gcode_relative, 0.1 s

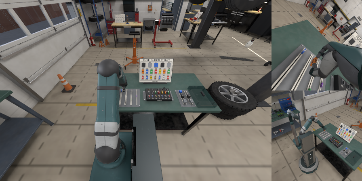R 63 -590 113, 0 0 -100, -2 -100 0, 14, tips 18 26 107, 17 66 109, 7 45 62. Base. Head -90 47. Camera -59 93 817, 0 -69 -73, -100 0 0

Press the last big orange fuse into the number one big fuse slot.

G91 G1 X0.0 Y0.0 Z0.0 A0.0 B0.0 C0.0 S0.0
M100 (base) -25.8 0.0 0.0
